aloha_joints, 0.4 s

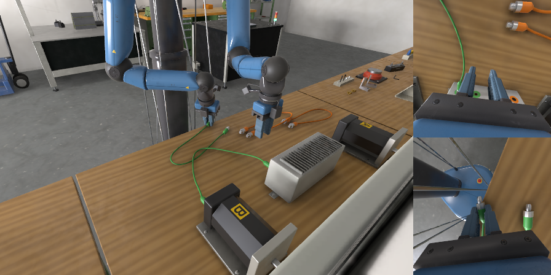R joints -50 -20 110 16 -85 107, 193 15 17, -15 25 -96, 85 53 0, 16. L joints -25 13 94 0 -107 24, 473 37 110, 1 0 -100, 0 100 0, 29. Torso joints 777. Base. Camera 866 -513 546, -64 49 -59, 59 80 2
[-0.430, 0.224, 1.644, -0.006, -1.864, 0.427, 0.31, -0.869, -0.349, 1.918, 0.286, -1.475, 1.866, 0.17, 0.777, 0.000, 0.000, 0.000]

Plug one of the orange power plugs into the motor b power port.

[-0.432, 0.224, 1.646, -0.007, -1.865, 0.428, 0.31, -0.806, -0.397, 2.020, 0.292, -1.549, 1.804, 0.00, 0.777, 0.000, 0.000, 0.000]
